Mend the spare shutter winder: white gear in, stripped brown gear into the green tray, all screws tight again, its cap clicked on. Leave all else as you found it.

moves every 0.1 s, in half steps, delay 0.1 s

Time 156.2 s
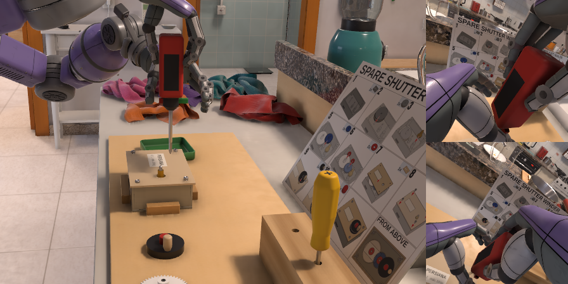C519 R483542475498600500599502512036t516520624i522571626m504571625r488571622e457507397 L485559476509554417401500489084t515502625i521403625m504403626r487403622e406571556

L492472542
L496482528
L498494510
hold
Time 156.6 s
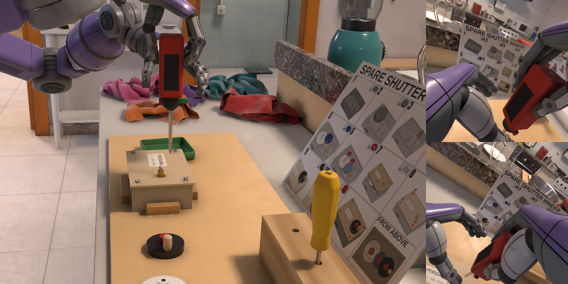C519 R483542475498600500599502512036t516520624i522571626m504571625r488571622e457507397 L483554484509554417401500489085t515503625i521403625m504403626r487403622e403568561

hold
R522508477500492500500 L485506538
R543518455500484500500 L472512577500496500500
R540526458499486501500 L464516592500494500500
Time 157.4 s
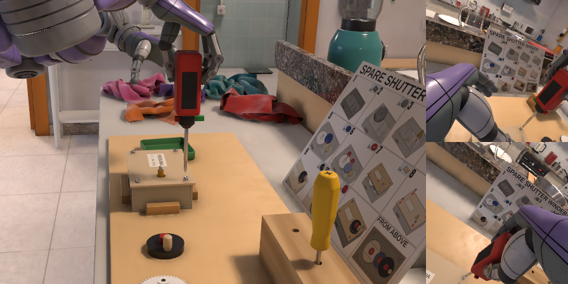C519 R491547468498600500598502521036t516520624i522571626m504571625r488571622e457512388 L474558508513554417401500484085t515503625i521403625m504403626r487403622e382563573

L466514590500496500500
L466516593500496500500
R500498500 L467516589500496500500
L479508551
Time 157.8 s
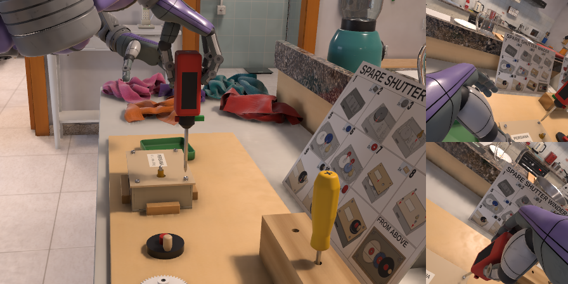C519 R491547468498600500598502521036t516520624i522571626m504571625r488571622e457512388 L466562528516554417402501481085t515503625i521403625m504403626r487403622e364553578

L492502515
hold
hold
R500500500 L500500500
R500504497
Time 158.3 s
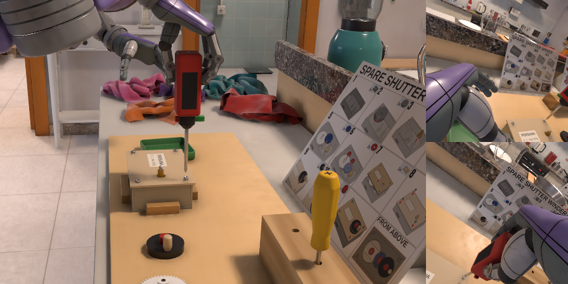C519 R491547468498600500598502521036t516520624i522571626m504571625r488571622e457512388 L465562532516554418402500481085t515503625i521403625m504403626r487403622e360550579

R502506496
R501506499m500486494r501493498e499496499
R500508500
R500510500
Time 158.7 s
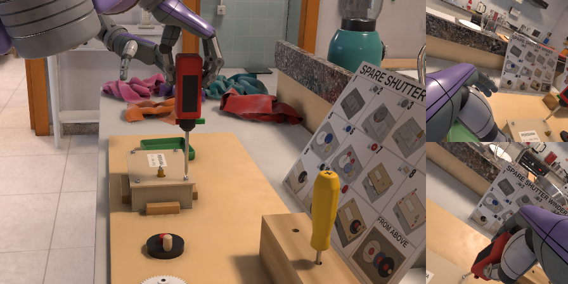C519 R491549467498600500598502521036t516520624i522571626m504571625r488571622e457513388 L465562532516554418402500481085t515503625i521403625m504403626r487403622e360550579

R500514500
R500512500
R499512499
hold
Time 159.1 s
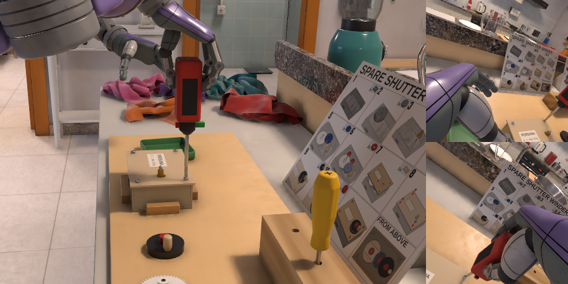C519 R491550467498600500598502521036t516520624i522571626m504571625r489571622e457513387 L464562532516554418402500481085t515503625i521403625m504403626r487403622e360550579

hold
R501512499
hold
hold
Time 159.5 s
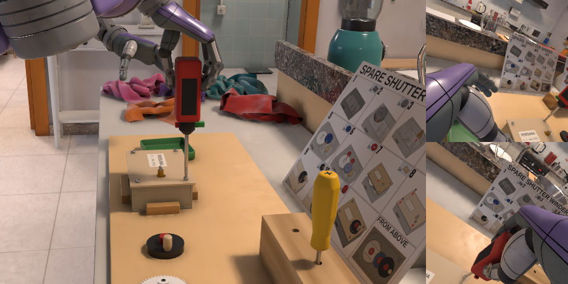C519 R491550467498600500598502521036t516520624i522571626m504571625r489571622e457513387 L464562532516554418402500481085t515503625i521403625m504403626r487403622e360550579

hold
hold
hold
hold
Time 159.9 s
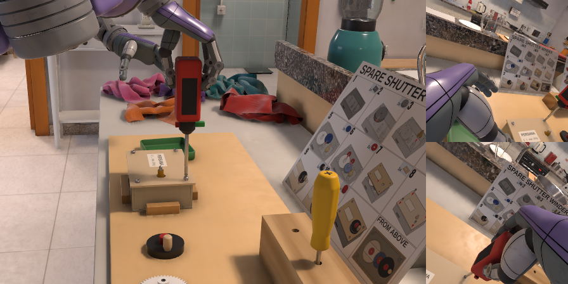C519 R491550467498600500598502521036t516520624i522571626m504571625r489570622e457513387 L464562532516554418402500481085t515503625i521403625m504403626r487403622e360550579

hold
hold
hold
hold
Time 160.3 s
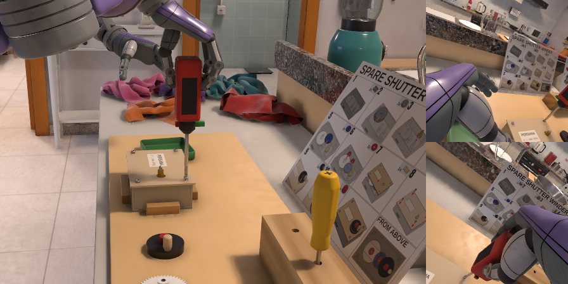C519 R491550467498600500598502521036t516520624i522571626m504571625r489570622e457513387 L464562532516554418402500481085t515503625i521403625m504403626r487403622e360550579

Rt501543482m500487495r500495499
hold
hold
hold
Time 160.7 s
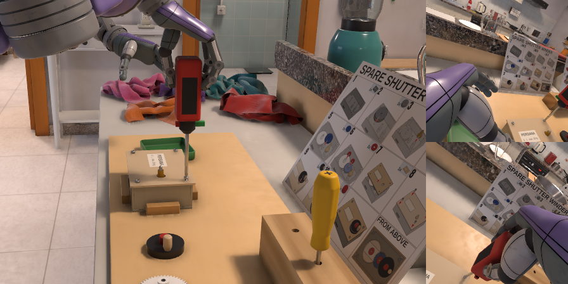C519 R491550467498600500598502521036t516520624i522571626m504571625r488571622e457513387 L464562532516554418402500481085t515503625i521403625m504403626r487403622e360550579

hold
hold
R501514499
hold
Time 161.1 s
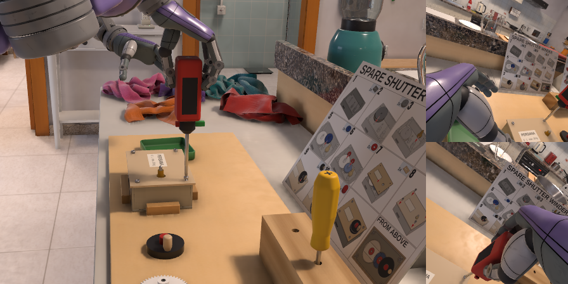C519 R491550467498600500598502521036t516520624i522571626m504571625r488571622e457513387 L464562532516554418402500481085t515503625i521403625m504403626r487403622e360550579

hold
hold
hold
hold
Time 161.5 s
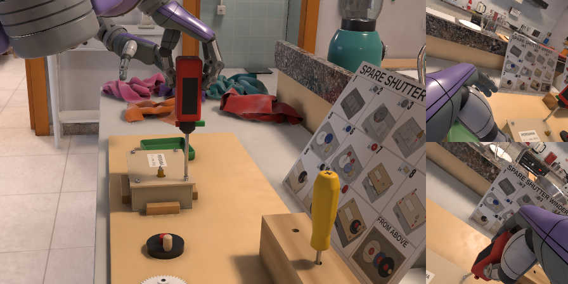C519 R491550467498600500598502521036t516520624i522571626m504571625r488571622e457513388 L464562532516554418402500481085t515503625i521403625m504403626r487403622e360550579

hold
hold
hold
hold
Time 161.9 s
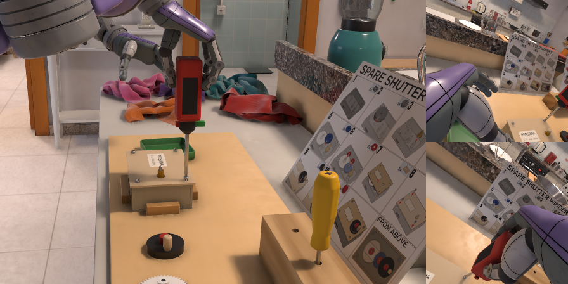C519 R491550467498600500598502521036t516520624i522571626m504571625r488571622e457513388 L464562532516554418402500481085t515503625i521403625m504403626r487403622e360550579

hold
hold
R499512499
hold
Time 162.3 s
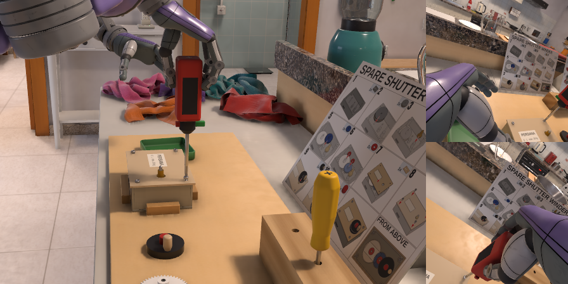C519 R491550467498600500598502521036t516520624i522571626m504571625r488571622e457513388 L464562532516554418402500481085t515503625i521403625m504403626r487403622e360550579

hold
hold
R501512499
hold
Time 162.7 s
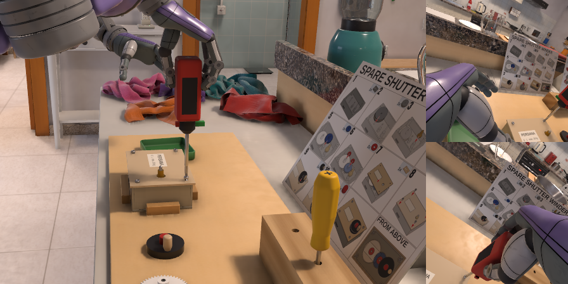C519 R491550467498600500598502521036t516520624i522571626m504571625r488571622e457513387 L464562532516554418402500481085t515503625i521403625m504403626r487403622e360550579

hold
hold
hold
hold
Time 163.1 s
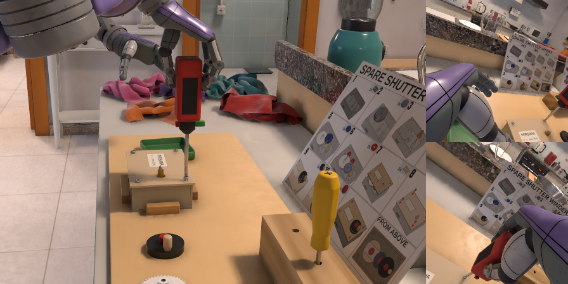C519 R491550467498600500598502521036t516520624i522571626m504571625r488571622e457513387 L464562532516554418402500481085t515503625i521403625m504403626r487403622e360550579

hold
R500496497
R498478504
R494468532
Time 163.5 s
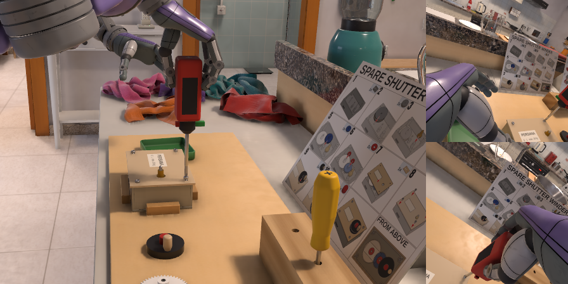C519 R491550467498600500598502521036t515520624i522571626m504571625r488571622e457513388 L464562532516554418402500481085t515503625i521403625m504403626r487403622e360550579

R487470566499500499500
R481484593
R478494604
R478498609
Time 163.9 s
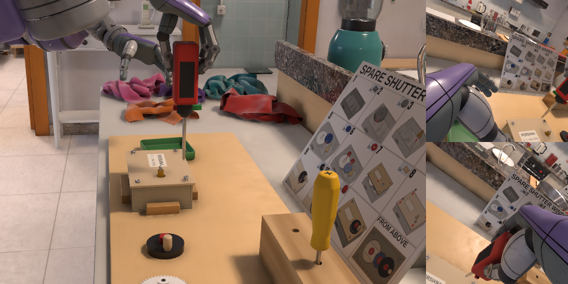C519 R489545479498600499598502521036t515520624i522571626m504571625r488571622e458509399 L465562532516554418402500481085t515503625i521403625m504403626r487403622e360550579

R478500607
R483508583
R489516556
R494514527
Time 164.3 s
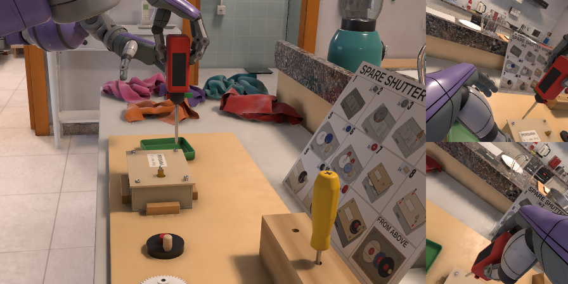C519 R484546500498600499598502521036t515520624i522571626m504571625r488571622e457508420 L465562532516554418402500481085t515503625i521403625m504403626r487403622e360550579

hold
hold
Ri498474491m501487496
hold
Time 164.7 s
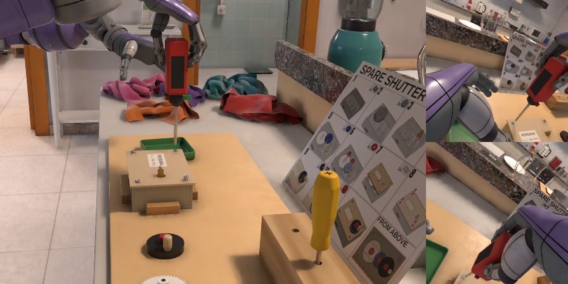C519 R483548504498600499598502521036t515520624i522571626m504571625r488571622e456509424 L465562532516554418402500481085t515503625i521403625m504403626r487403622e360550579

R501500501
R501504501
R501506501
R500506500
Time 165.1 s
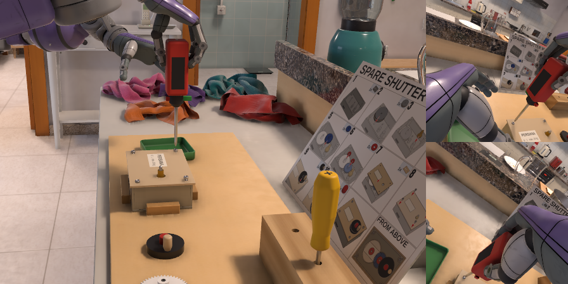C519 R483548504498600499598502521036t515520624i521571626m504571625r488571622e456509424 L465562532516554418402500481085t515503625i521403625m504403626r487403622e360550579

R500508500
R500512500
R500512500
R499512499
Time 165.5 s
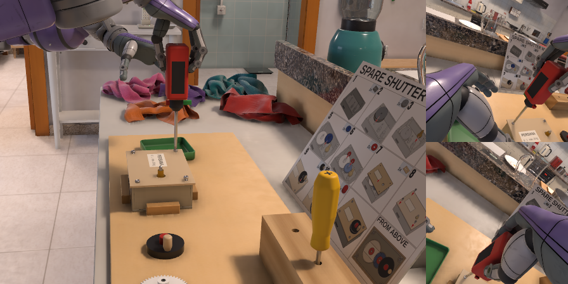C519 R484550504498600500598502521036t515521624i521571626m504571625r488571622e457510424 L465562532516554418402500481085t515503625i521403625m504403626r487403622e360550579

hold
hold
hold
hold
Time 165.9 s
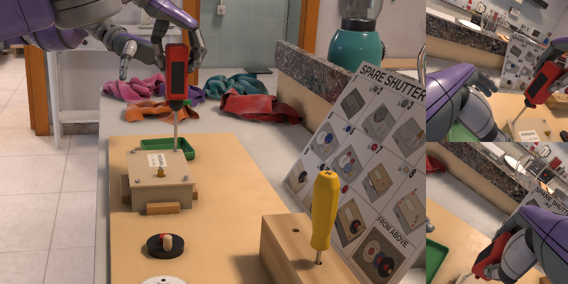C519 R483550504499600500598501521036t515521624i521571626m504571625r488571622e457510423 L464562532516554418402500481085t515503625i521403625m504403626r487403622e360550579

hold
hold
hold
hold
